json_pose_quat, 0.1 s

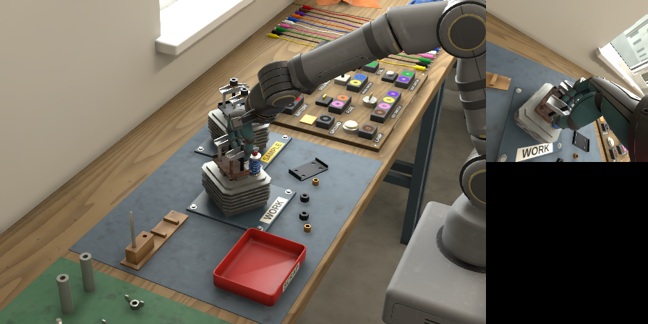R 521 27 139, 0 0 -100, 81 -59 0, 30, tips 13 18 104, 18 61 105, 3 61 106. Base. Camera 9 1082 887, 36 -75 -55, -90 -44 2
{"arm": {"position": [0.521, 0.027, 0.139], "rotation": [0.000, -0.890, -0.455, -0.001], "gripper": 0.030, "thumb": [0.013, 0.018, 0.104], "index": [0.018, 0.061, 0.105], "middle": [0.003, 0.061, 0.106]}, "base": [0.000, 0.000, 0.000]}

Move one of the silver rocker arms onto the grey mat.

{"arm": {"gripper": 0.026, "thumb": [0.013, 0.021, 0.104], "index": [0.018, 0.058, 0.105], "middle": [0.003, 0.057, 0.106]}}
